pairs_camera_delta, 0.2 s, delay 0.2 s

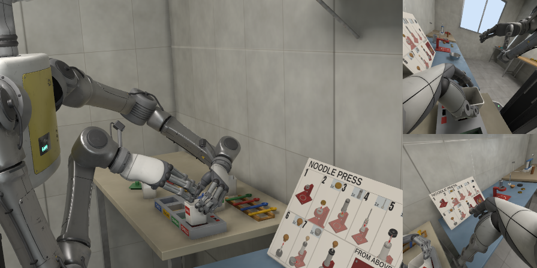R -69 131 1265, 43 53 73, 83 7 -55, 104, tips 9 -10 133, 25 112 135, 6 113 135, -11 113 131. L -15 206 1508, -65 73 -19, -41 -13 90, 49, tips 13 -18 134, 25 -83 136, 7 -83 136, -11 -83 131. Base. Camera 612, -6 -98 -21

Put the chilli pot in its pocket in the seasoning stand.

R: position x=+0 y=+0 z=+0 thumb thumb_x=+0 thumb_y=+0 thumb_z=+0 index index_x=+0 index_y=+0 index_z=+0 middle middle_x=+0 middle_y=+0 middle_z=+0 ring ring_x=+0 ring_y=+0 ring_z=+0 | L: position x=+1 y=+11 z=+2 rotation rx=+0.1 ry=+0.1 rz=-0.4 grip=-15 thumb thumb_x=-1 thumb_y=-18 thumb_z=-3 index index_x=-1 index_y=+9 index_z=-1 middle middle_x=+0 middle_y=+6 middle_z=-1 ring ring_x=+0 ring_y=+3 ring_z=-1
